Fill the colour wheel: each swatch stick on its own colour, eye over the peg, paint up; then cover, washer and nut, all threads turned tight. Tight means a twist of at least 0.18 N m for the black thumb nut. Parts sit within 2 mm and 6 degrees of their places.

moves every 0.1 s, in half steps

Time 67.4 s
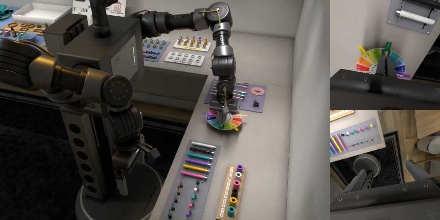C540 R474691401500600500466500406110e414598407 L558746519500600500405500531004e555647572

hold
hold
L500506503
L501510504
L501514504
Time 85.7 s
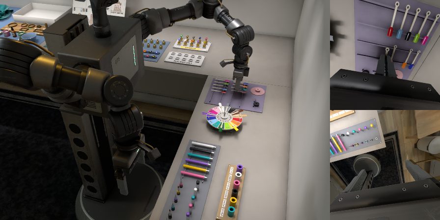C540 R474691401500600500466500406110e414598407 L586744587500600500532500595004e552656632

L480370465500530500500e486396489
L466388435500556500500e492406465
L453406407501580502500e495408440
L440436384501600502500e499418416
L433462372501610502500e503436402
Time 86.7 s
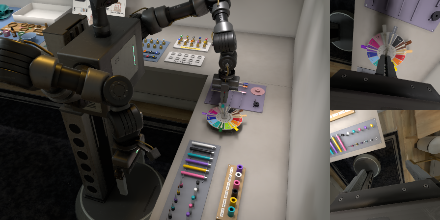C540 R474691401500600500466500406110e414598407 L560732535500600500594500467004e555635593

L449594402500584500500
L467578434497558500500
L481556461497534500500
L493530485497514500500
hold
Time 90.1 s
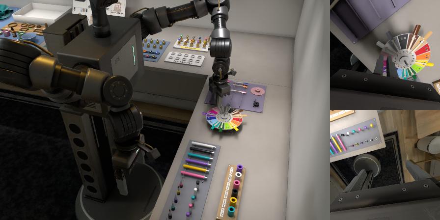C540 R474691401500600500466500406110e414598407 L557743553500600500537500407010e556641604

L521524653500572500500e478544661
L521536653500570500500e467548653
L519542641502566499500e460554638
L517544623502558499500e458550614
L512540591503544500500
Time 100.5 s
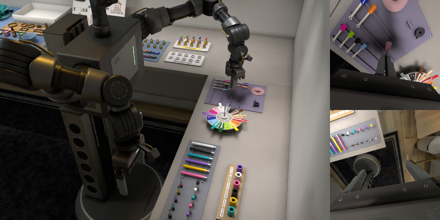C540 R474691401500600500466500406110e414598407 L578742579500600500541500409004e552652630

L446502420500388500500e515486449
L446502420500386500500e516490443
L446502420498386501500e515496442
L446506420498386501500e514490437
L447510425498390501500e512492432
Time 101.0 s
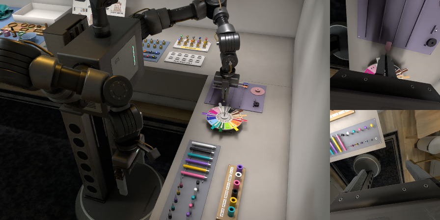C540 R474691401500600500466500406110e414598407 L566743560500600500598500478004e556650616

L451512429500396500500
L457516437500408500500
L464516449500424500500
L475516463498446501500
L484512477498466501500
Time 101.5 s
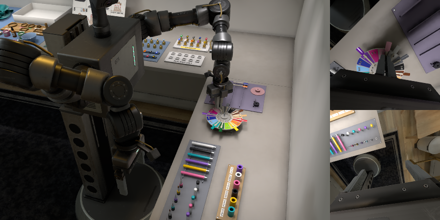C540 R474691401500600500466500406110e414598407 L557746547500600500591500541004e559653603

L491508489500482500500
hold
hold
hold
L500506500
L500512500
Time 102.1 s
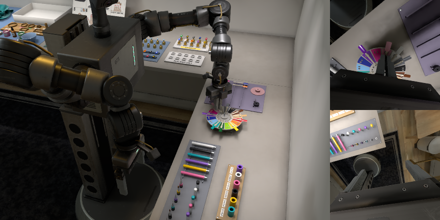C540 R474691401500600500466500406110e414598407 L556747546500600500589500545004e559655601

L500516500
L500514500
L501510502
hold
hold
hold
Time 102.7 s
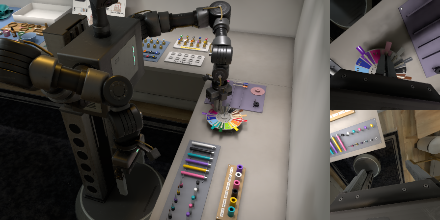C540 R474691401500600500466500406110e414598407 L556749546500600500589500545004e559656601

L500502500500500500510
L500502500500500500506
hold
hold
L500496500
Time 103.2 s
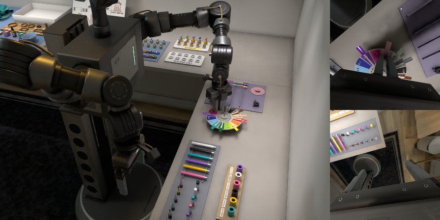C540 R474691401500600500466500406110e414598407 L556749546500600500589500545010e559656601

L498488501
L502480512500496500500e496470511
L505478529500488500500e493458526
L511480558500476500500e490456557
L513486590498464501500e484472588
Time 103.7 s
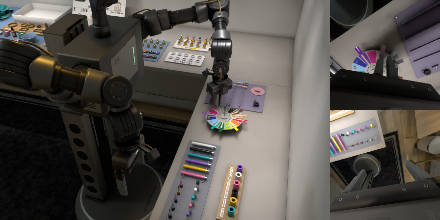C540 R474691400500600500466500406110e414598407 L557744553500600500584500554010e558650606

L519492616498454501500
L521500632500448500500
L522512636500446500500
L521528637500444500500
L519542629500448500500e453526610
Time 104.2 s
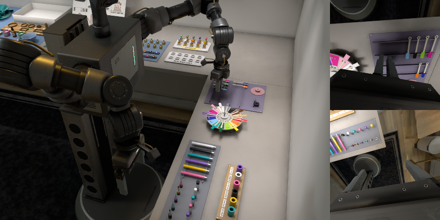C540 R474691401500600500466500406110e414598407 L562746585500600499553500585010e550652636

L519548619500452500500e453534592
L517546594501462502500e463532569
L509538562503476500500
L505524532502488499500
L502512512
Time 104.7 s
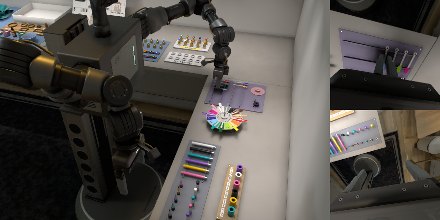C540 R474691401500600500466500406110e414598407 L565754602500600500531500595010e542659651

hold
hold
hold
L500508500
L499512498
L499516498
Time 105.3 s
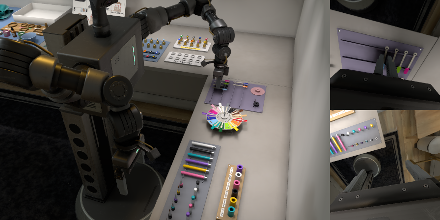C540 R474691401500600500466500406110e414598407 L565755602500600500531500595010e542660651

L500516500
hold
hold
L500502500
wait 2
L500502500500498500497
hold
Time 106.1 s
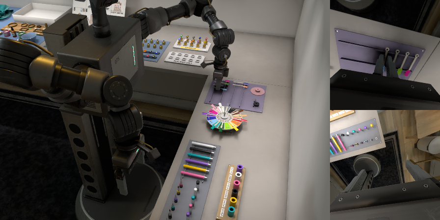C540 R474691401500600500466500406110e414598407 L565757602500600500531500595010e542661651

L500502500500500500497
L500502500500500500497
hold
L500502500500500500500
L500490500
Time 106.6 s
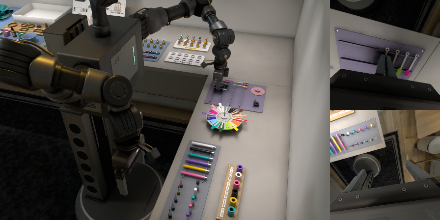C540 R474691401500600500466500406110e414598407 L565757602500600500531500595004e542661651

L500466500
L499448493500506500500
L495444484500516500500
L492450465500530500500
L489458445500548500500
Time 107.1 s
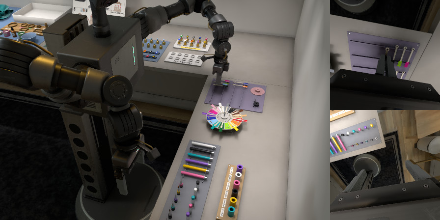C540 R474691401500600500466500406110e414598407 L564746599500600500540500592004e542656650

L486470422501570502500e533464440
L481480403501588502500e542464418
L477490385500602500500
L473496378500608500500
L474500375500612500500
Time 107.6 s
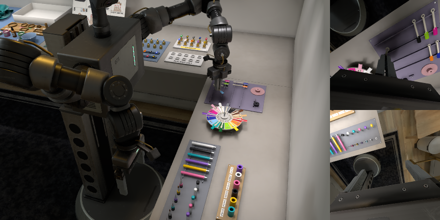C540 R474691401500600500466500406110e414598407 L560741575500600500591500542004e552650630

L475502376498612501500e532482377
L475504376498612501500
L475506376500612500500
L473512378500610500500
L475516386500604500500
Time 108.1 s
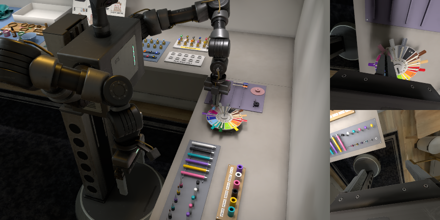C540 R474691401500600500466500406110e414598407 L554742545500600501587501451004e558648600

L479518401497590500500e495498399
L484520420497574500500
L489518445499554498500
L492514465500534500500
L496508483500516500500
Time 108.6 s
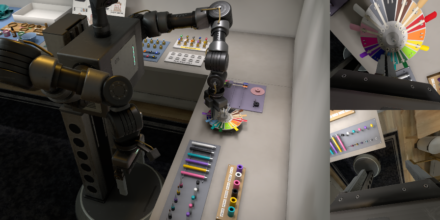C540 R474691401500600500466500406110e414598407 L550746527500600500547500412004e557649581

hold
L500504500
hold
hold
L500506500
L498510501
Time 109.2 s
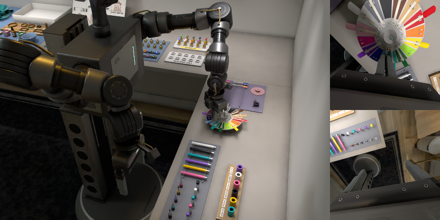C540 R474691401500600500466500406110e414598407 L550747527500600500545500411004e557649580

L498514501
L500514503
L500510500
hold
L500502500
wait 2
L500502500500500500510
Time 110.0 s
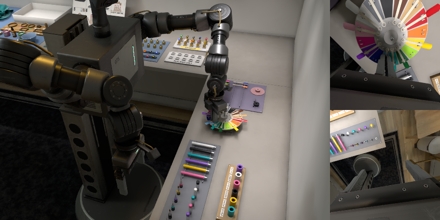C540 R474691401500600500466500406110e414598407 L550749527500600500546500411004e557651580

L500502500500500500506
hold
hold
L500498500
L501492502
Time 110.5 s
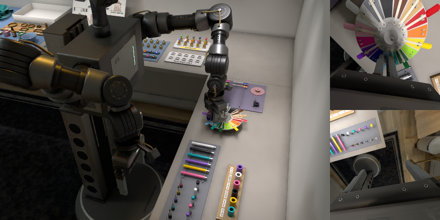C540 R474691401500600500466500406110e414598407 L550748527500600500545500411010e557651580

L502486509500504500500
L503484523500508500500
L511486548500514500500
L517488576500520500500
L524492606500528500500e503478606
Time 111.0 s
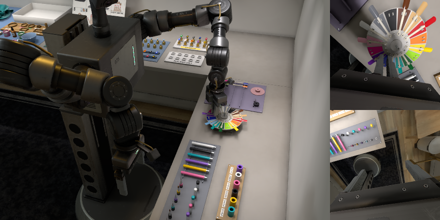C540 R474691400500600500466500406110e414598407 L552744537500600500536500407010e558648588

L527494630500534500500e496478626
L532498644500540500500e488482641
L532500649500542500500e477488647
L532506651500542500500e467496647
L532512651500542500500e459516646
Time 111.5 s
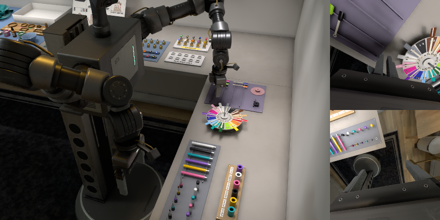C540 R474691401500600500466500406110e414598407 L560744572500600500503500400010e554645622

L532522649500542500500e452532639
L531532647501540502500
L527538632502536499500
L524540609502530499500e454542583
L517536579502524499500
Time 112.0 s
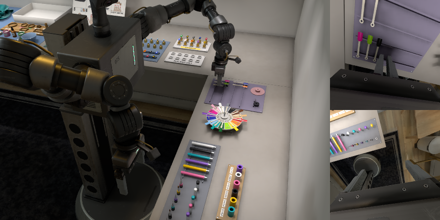C540 R474691401500600500466500406110e414598407 L566752604500600500474500403010e542654650

L512530550500516500500
L506518523
L502510509
hold
hold
hold
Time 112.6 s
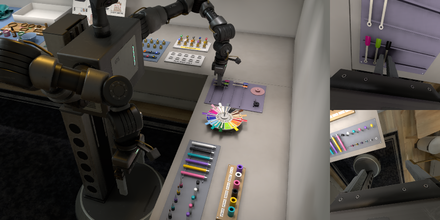C540 R474691401500600500466500406110e414598407 L567755608500600500469500405010e539658655

L499506498
L499512498
L499516498
L500516500
L500512500
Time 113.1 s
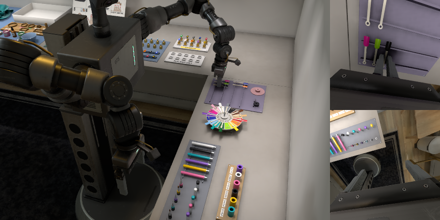C540 R474691401500600500466500406110e414598407 L567757608500600500469500405010e539659654

L500506500
hold
hold
L500502500500500500497
hold
L500502500500500500497
